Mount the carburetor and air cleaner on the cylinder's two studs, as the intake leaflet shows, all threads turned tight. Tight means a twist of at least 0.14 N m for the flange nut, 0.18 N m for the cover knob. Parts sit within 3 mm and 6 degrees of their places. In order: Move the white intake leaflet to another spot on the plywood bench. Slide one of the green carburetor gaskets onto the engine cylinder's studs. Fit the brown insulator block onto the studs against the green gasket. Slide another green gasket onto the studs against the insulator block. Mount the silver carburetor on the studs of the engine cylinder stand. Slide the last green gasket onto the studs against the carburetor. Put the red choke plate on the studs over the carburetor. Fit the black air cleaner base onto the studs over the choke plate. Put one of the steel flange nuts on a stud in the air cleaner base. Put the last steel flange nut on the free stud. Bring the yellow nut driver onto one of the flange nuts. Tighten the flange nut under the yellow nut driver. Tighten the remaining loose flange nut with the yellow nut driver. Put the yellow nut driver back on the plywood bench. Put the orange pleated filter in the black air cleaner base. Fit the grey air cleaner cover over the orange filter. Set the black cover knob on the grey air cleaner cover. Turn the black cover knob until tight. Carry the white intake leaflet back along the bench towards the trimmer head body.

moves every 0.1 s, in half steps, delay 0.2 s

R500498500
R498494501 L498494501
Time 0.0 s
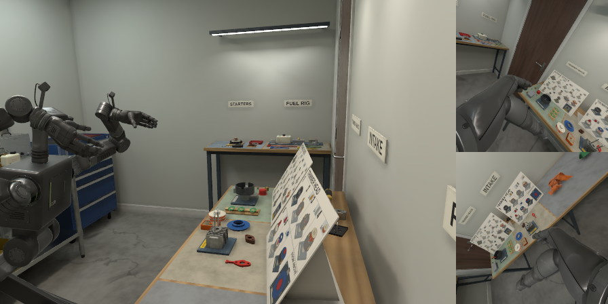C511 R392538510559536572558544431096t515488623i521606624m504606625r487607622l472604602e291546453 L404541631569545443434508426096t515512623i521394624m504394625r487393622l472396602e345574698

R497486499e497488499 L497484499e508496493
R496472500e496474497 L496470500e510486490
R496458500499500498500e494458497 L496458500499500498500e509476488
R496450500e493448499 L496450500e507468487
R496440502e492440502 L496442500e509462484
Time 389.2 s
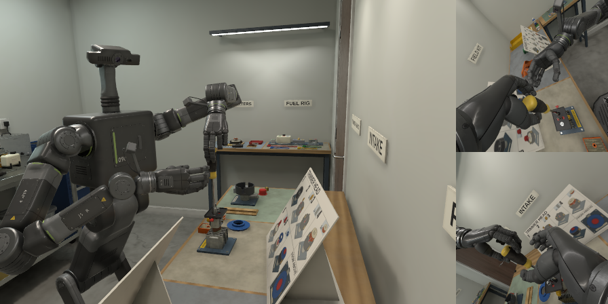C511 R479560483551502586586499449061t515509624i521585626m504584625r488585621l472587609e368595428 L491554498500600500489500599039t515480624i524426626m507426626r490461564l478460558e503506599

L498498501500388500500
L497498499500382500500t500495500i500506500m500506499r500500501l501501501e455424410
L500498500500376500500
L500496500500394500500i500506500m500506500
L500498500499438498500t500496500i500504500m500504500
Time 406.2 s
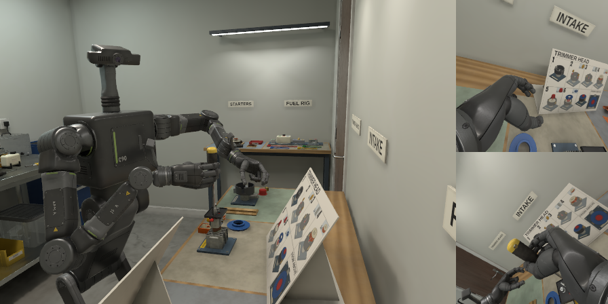C511 R490562497564502577577499436026t515527624i520569625m504568625r488565622l473564609e385614455 L528590542501557418400500499054t515488625i524418626m507418625r490459566l479461559e478542651

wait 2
R498498496 L500498496
L499498494
hold
R498498496
L499498498
hold
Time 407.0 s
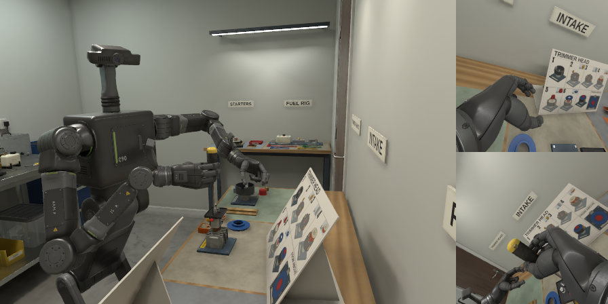C511 R490562497564502577577499436026t515527624i520569625m504567625r488565622l473564609e385614455 L528590541501557418400500499054t515488625i524418626m507418625r490459566l479461559e479542651

hold
R499494498
R499486498
R499478498
R497468499
R497464499e531490490
R499460498
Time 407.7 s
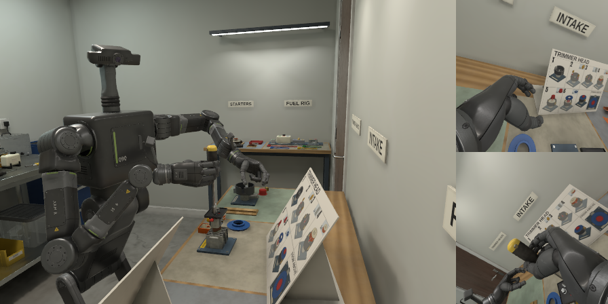C511 R490558497564502577577499436026t516527624i520569625m504567625r488564621l473564609e388613454 L528590541501557418400500499054t515488625i524418626m507418625r490459566l479461559e479542651

R499460498
R503464494
R516474480496500505500
R532482459490500508500
R539488430483500514500t501537484i500477493m500490497
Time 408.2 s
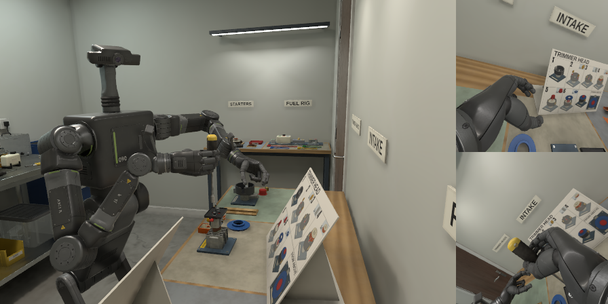C511 R492550495564504577577499436026t517527624i520569625m504567625r488564621l473564609e396610451 L528590541501557418400500499054t515488625i524418626m507418625r490459566l479461559e479542651

R537490409477498520500
R524492393471498523500
R507490391470498524500
R487490393470498524500
R470490396469498526500
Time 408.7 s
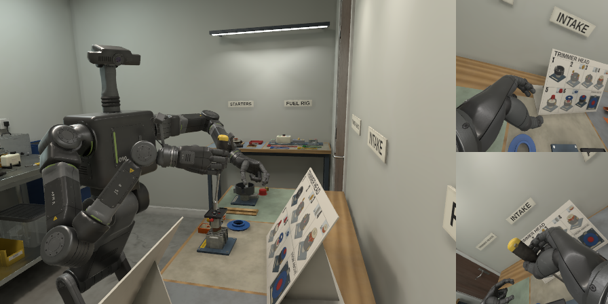C511 R498549476561527575578499437026t516527624i520569626m503567625r488564621l473564609e399593431 L528590541501557418400500499054t515488625i524418626m507418625r490459566l479461559e479542651

R452492401469498526500e447418429
R439492406468498525500
R427492412471498523500
R419494419471498523500
R417494427473498522500
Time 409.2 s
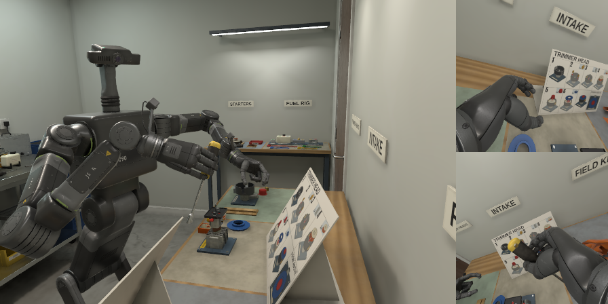C511 R487549453551556565579499439026t516527624i520569626m503567625r488564621l473564609e387575415 L528590541501557418400500499054t515488625i524418626m507418625r490459566l479461559e479541651

R425494438476498518500
R452494462t500536484m501490496
hold
R497500499
hold
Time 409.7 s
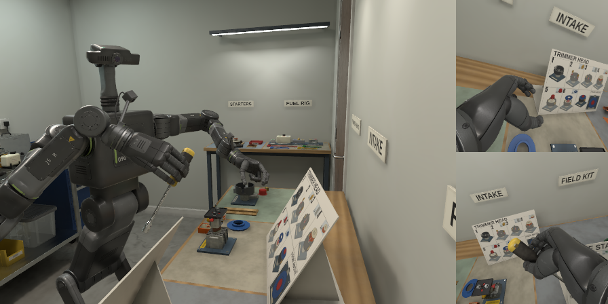C511 R472549440543570556580500439026t515527624i520568626m504567625r488564622l473564609e374566410 L528590541501557418400500499054t515488625i524418626m507418625r490459566l479461559e479541651

R501500502498500501500
R500498500 B500501500
B499505500
B497510500
B496516501
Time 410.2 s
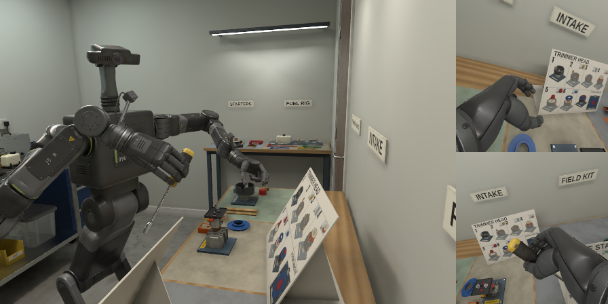C511 R473549441543571556580500440026t515527624i520568626m504567625r488564622l473564609e374566411 L528590541501558418400500499054t515488625i524418626m507418625r490459566l479461559e479541652

B495522501
B494527501
B493532501
B492537501
B490541501
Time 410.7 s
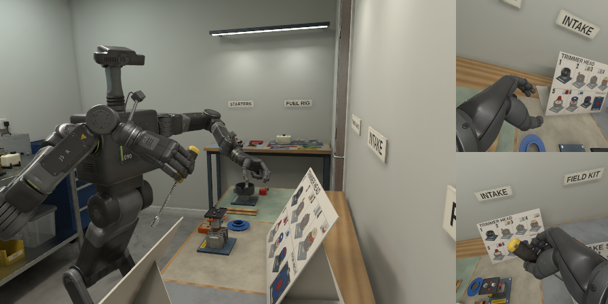C511 R476549453543571556580500440026t515527624i520568626m504567625r488564622l473564609e378566422 L532590553501558418400500498054t515488625i524418626m507418625r490459566l479461559e482541663

B489546501
B488550502
B488554502
B487557502
B486560501
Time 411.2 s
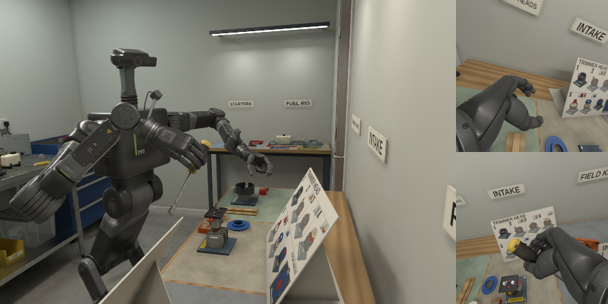C511 R483549476542571557580500440026t515527624i520568626m504567625r488564622l473564609e385566446 L538590577502558418400500498054t515488625i524418626m507418625r490459566l479461559e488541687

B485563501
B485566502
B485567503
B484568502
B483571502
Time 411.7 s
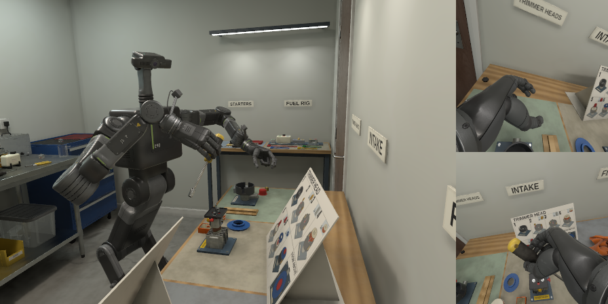C511 R494549513542571557581500441026t515527624i520568626m504567625r488564622l473564609e395566478 L548590614502557418400500497054t515488625i524418626m507418625r490459566l479461559e496541720

B483571502
B483572503
B484572502
B484572502
B484570502
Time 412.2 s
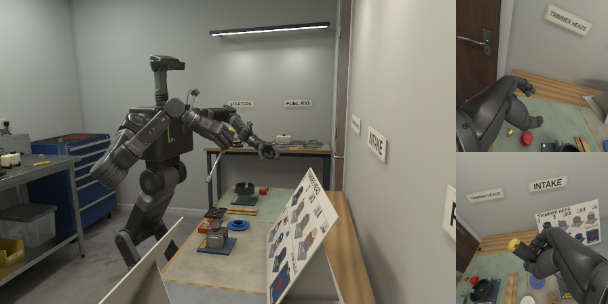C511 R504549546542571557581500441026t515527624i520568626m504567625r488564622l473564609e406566514 L557590648503557418400500497054t515488625i524418626m507418625r490459566l479461559e505541756

R499498498 B483569502
B484567502
B485566502
B486563502
B486560502
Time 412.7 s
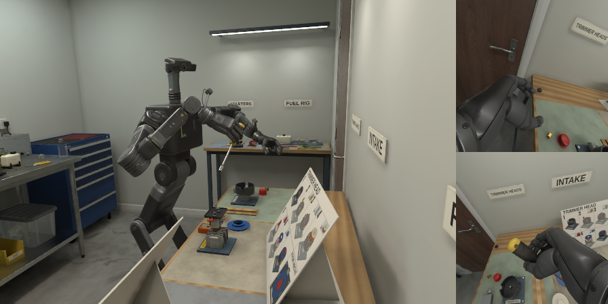C511 R513549582541571557581500442026t515527624i520568626m504567625r488564622l473564609e416566548 L566590684504557418400500496054t515488625i524418626m507418625r490459566l479461559e513541792

B487557502
B487554501
B488550501
B489546501
B491542502
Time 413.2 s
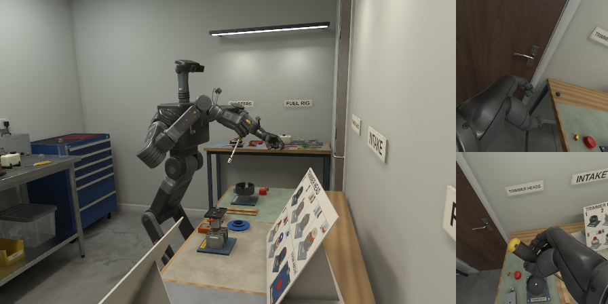C511 R521549611541571557582500442026t515527624i520568626m504567625r488564622l473564609e424566577 L573590713504557418400500495054t515488625i524418626m507418625r490459566l479461559e520541821

B492536501
B493531501
B494526501
B495522501
B496517500
